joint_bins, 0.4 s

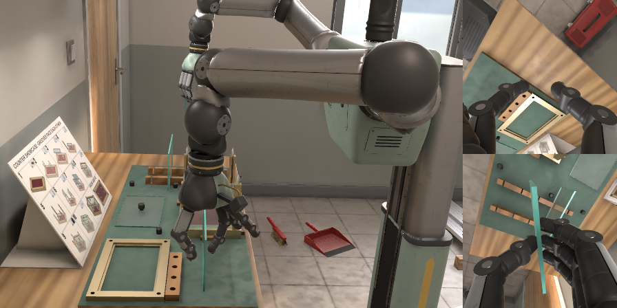R joints 148 63 -139 104 -84 24 95, 483 -426 310, 7 6 -100, 88 47 9, 0, tips 0 -10 144, 23 6 146, 0 6 146, -23 6 146. L joints 128 65 -127 114 -82 13 -11, 457 384 219, 0 -1 -100, 82 57 0, 26, tips 0 23 145, 23 -102 129, 0 -21 146, -23 -99 132. Torso joints 791. Base. Camera 476 1161 656, -7 -95 -32, -100 6 5

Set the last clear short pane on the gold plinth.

131 138 136 148 133 134 89 0 128 128 128 128 128 128 128 128 128 128 128 128 128 128 128 128 128 128 128 52 128 128 128 128 128 128 128 128 128 128 128 128 128 128 128 128
